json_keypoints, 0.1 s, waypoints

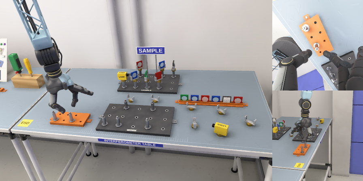R 679 -89 105, 5 -5 -100, 71 -70 7, 36, tips 0 -31 176, 30 125 157, 0 28 178, -30 124 157. Base. Camera -279 -472 737, 85 4 -52, -1 -100 -10
{"arm": {"points": [673.1, -82.9, 224.6, 659.2, -69.1, 102.9, 698.7, -108.4, 106.8], "thumb": [0.0, -30.6, 175.5], "index": [30.3, 124.7, 156.8], "middle": [0.0, 28.5, 178.0], "ring": [-30.3, 124.4, 157.4]}, "base": [0.0, 0.0, 0.000]}

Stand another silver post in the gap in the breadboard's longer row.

{"arm": {"points": [673.1, -83.2, 220.4, 659.4, -69.2, 98.8, 698.4, -108.8, 102.6], "thumb": [0.0, -29.2, 175.5], "index": [30.3, 124.2, 156.9], "middle": [0.0, 27.9, 177.8], "ring": [-30.3, 123.5, 157.7]}}
